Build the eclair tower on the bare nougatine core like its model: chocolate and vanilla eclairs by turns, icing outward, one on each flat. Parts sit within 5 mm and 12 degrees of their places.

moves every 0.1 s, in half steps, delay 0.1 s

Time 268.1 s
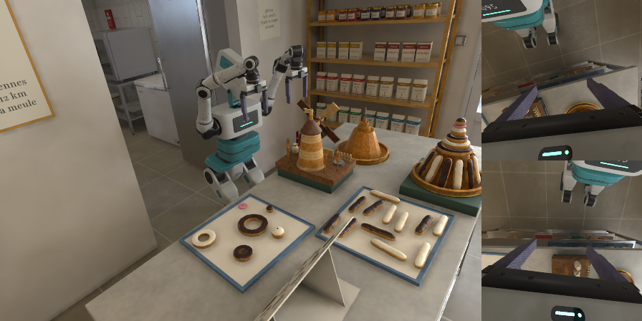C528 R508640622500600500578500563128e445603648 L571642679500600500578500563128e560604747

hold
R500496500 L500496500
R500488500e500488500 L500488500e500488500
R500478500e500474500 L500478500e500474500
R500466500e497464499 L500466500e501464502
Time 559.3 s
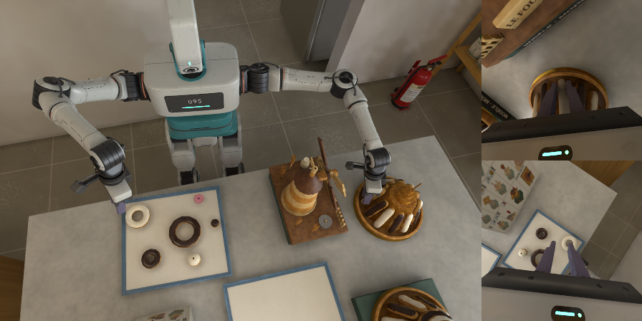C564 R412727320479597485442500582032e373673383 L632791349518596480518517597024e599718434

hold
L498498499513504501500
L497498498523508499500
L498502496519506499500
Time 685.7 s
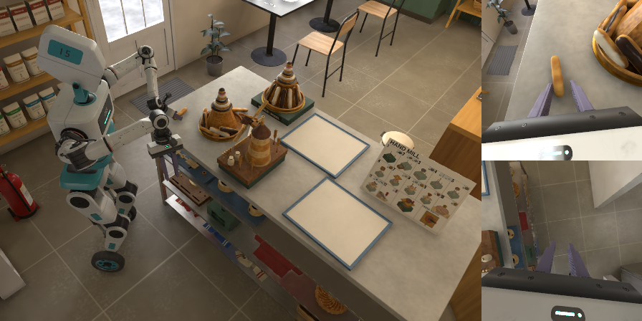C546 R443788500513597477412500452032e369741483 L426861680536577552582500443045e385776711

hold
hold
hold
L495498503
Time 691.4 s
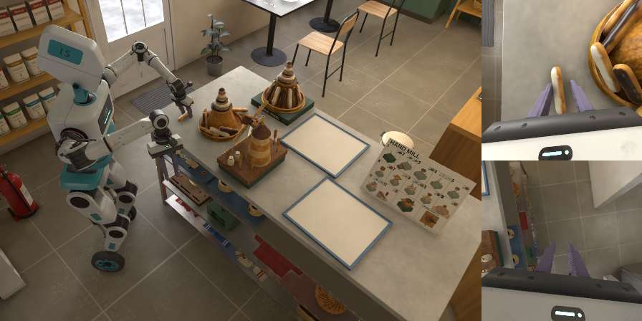C546 R443788500513597477412500452032e369741483 L440861685514597522584500446045e376775717

L507492496e506492495
L507494496e506492495
L507494496e506494495
L505490497e504494495
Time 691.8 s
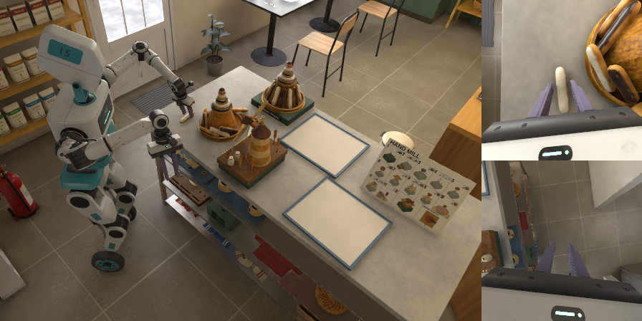C546 R443788500513597477412500452032e369741483 L442859684514597522584500446045e377774716

L502484499
L498472501
L496462502
L498462501
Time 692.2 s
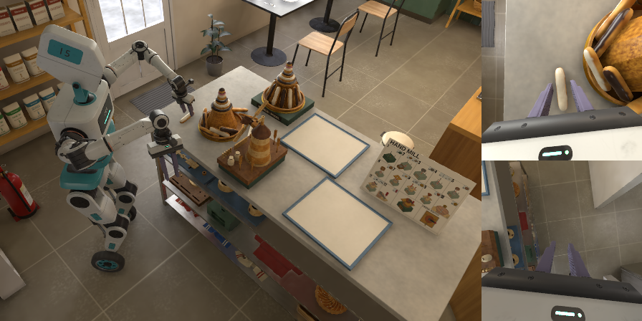C546 R443788500513597477412500452032e369741483 L442854684514597522584500446045e376772717

L498470501
L498482501
hold
hold
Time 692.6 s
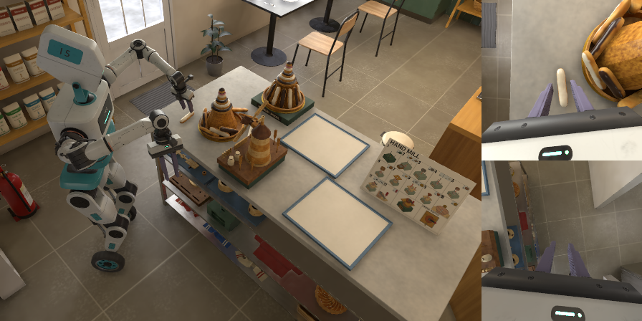C546 R443788499513597477412500452032e369741483 L441849684514597522584500446045e375771717

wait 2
L514498497492496493492
L529496494482492487500
L536490495474488480500
L538482496469484473500
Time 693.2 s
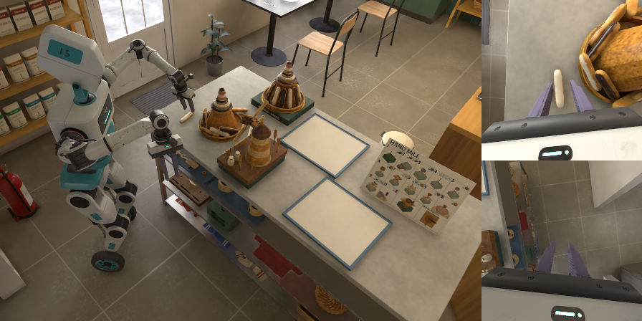C546 R443788499513597477412500452032e369741483 L445849683520597514586490450044e372772720

L538474499466484468500
L538470499465484466500
L538478501469486466500
L539492502476490470500
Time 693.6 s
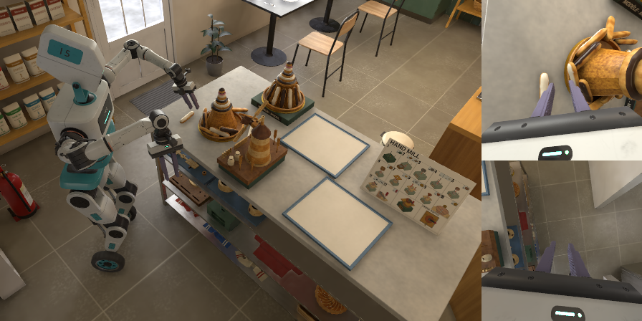C546 R443788500513597477412500452032e369741483 L454843683542591493585459467037e360778726

L534510501484494481500
L528520502493498490500
L515516499
L504506500499500498500
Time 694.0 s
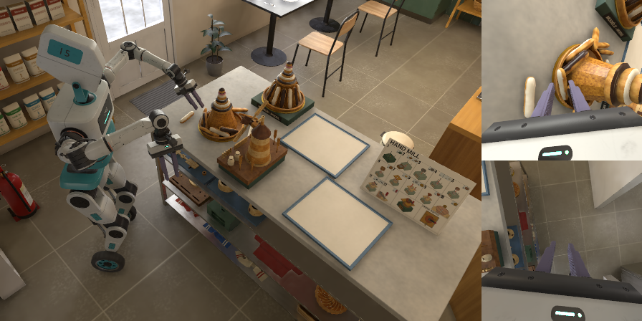C546 R443788499513597477412500452032e369741483 L461845683553584486580446475037e359780727

hold
L500500500
hold
hold
hold
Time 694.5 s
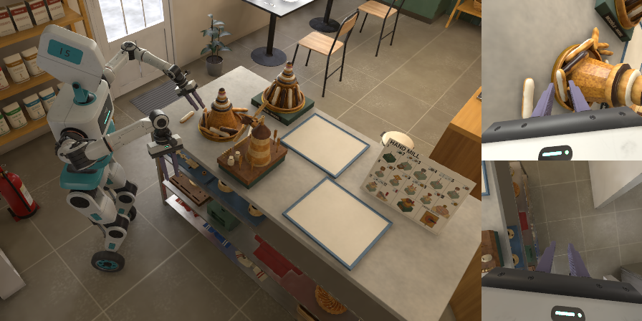C546 R443788499513597477412500452032e369741483 L461846683553583486580445475037e359780727

L509512500
L516522501497500499500
L518526500
L515522499e517498494
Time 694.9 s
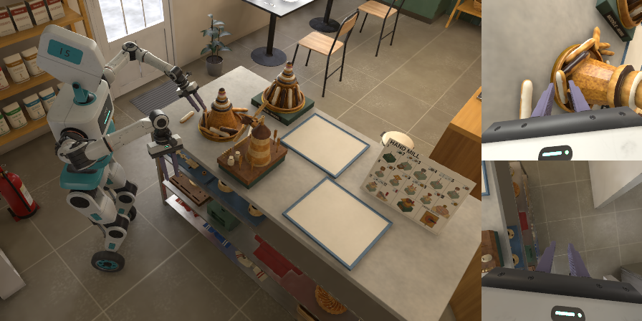C546 R443788500513597477412500452032e369741483 L464849683553583485580445476037e361780726

L513518498e514492493
L512518501e511496495
L509512500
L506508499500500500496
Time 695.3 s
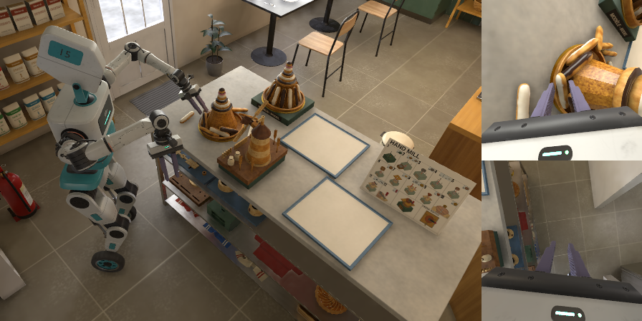C546 R443788499513597477412500452032e369741483 L466853683553583485580445476037e364780725

L504506500
hold
hold
L500500500
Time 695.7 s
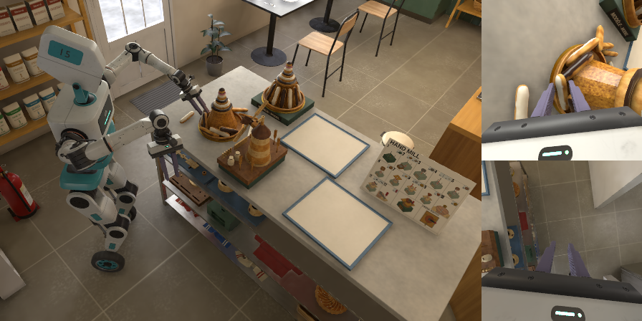C546 R443788500513597477412500452032e369741483 L467854683554583485580444476034e365780724

L500500500500500500496
hold
L500500500500500500496
hold
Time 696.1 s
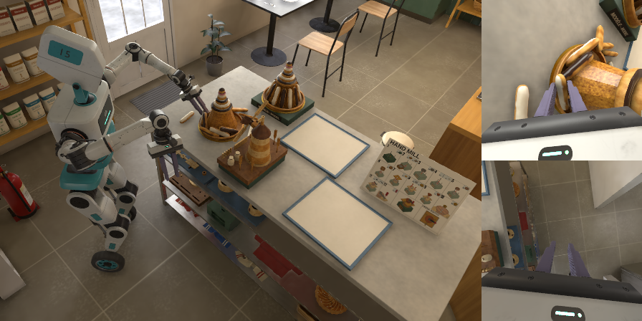C546 R443788500513597477412500452032e369741483 L467854683554583485580444476027e365780724

L500500500500500500496
hold
L500500500500500500496
hold
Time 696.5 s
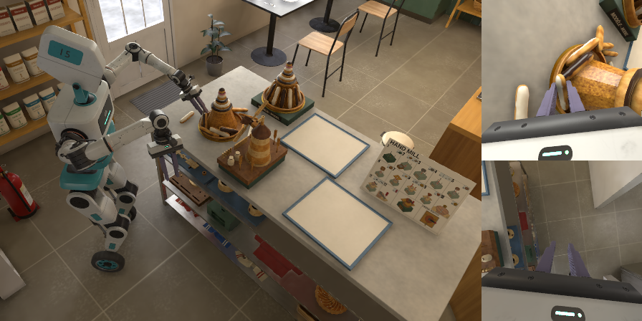C546 R443788499513597477412500452032e369741483 L467854683554583485580444476024e365780724

L500500500500500500496
hold
hold
L498498501500500500496
L496496502
